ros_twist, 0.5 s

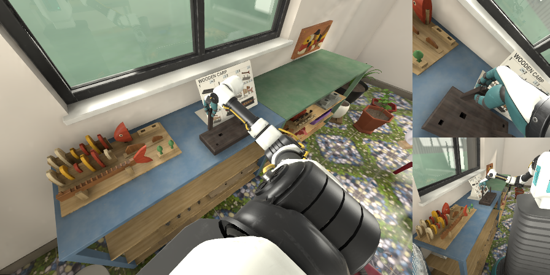R 494 -511 193, 0 0 -100, 100 -9 0, 12, tips 15 33 124, 24 59 125, 6 60 125, -9 40 60, -20 38 55. Base. Head -43 49. Camera 45 -63 740, 48 -44 -76, -68 -73 0

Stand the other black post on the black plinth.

twist: {linear: {x: 0.002, y: 0.003, z: 0.000}, angular: {x: 0.00, y: 0.00, z: 0.00}}
gripper: {position: 0.000}
thumb: {thumb_x: 0.000, thumb_y: 0.000, thumb_z: 0.000}
index: {index_x: 0.000, index_y: 0.000, index_z: 0.000}
middle: {middle_x: 0.000, middle_y: 0.000, middle_z: 0.000}
ring: {ring_x: 0.000, ring_y: 0.000, ring_z: 0.000}
little: {little_x: 0.000, little_y: 0.000, little_z: 0.000}
cmd_vel: {linear: {x: -0.056, y: -0.023}, angular: {z: -0.115}}
head: {pan: 0.00, tilt: 0.00}
